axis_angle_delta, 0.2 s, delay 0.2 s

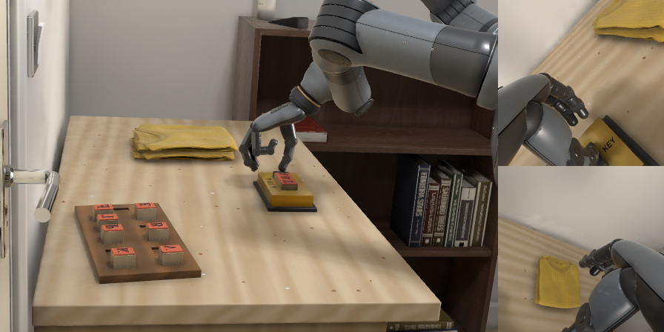R 540 -313 400, 0 0 -100, 100 0 0, 96, tips 17 -13 122, 29 106 123, 6 107 125, -18 107 121. L 542 -152 56, 0 0 -100, -99 -17 0, 38, tips 16 -19 123, 26 -74 124, 6 -74 125, -13 -40 66. Camera 210 1409 500, 22 -94 -27, -97 -25 7

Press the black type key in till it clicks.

right position: 0.2 -0.1 -0.1; rotation: 0.27 0.88 0.38 0.1
left position: 0.0 0.2 -0.9; rotation: 0.98 -0.19 0.06 0.5; gripper: 4.0; thumb: 0.1 0.3 0.1; index: 0.0 -0.3 0.0; middle: 0.0 -0.3 0.0; ring: 0.0 0.0 -0.1
